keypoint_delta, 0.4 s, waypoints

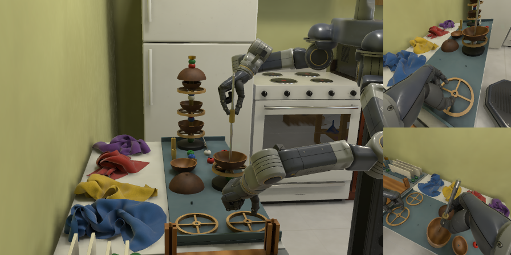R 137 329 1318, 6 91 -41, -99 0 -15, 4, tips 16 34 124, 16 61 125, 7 45 63, -10 43 56, -22 42 51. L 155 534 1040, 27 91 33, 78 0 -63, 22, tips 15 -21 124, 15 -72 125, 6 -43 74, -10 -40 66, -21 -39 59. Base. Camera 601, 0 28 96, 100 -1 0

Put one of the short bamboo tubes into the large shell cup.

R500604500495499499504499501t500511496i502489497m500500500r500499500l500500501 L500500500503500497496500502t500500501i500500500m500499501r500500500l499500500
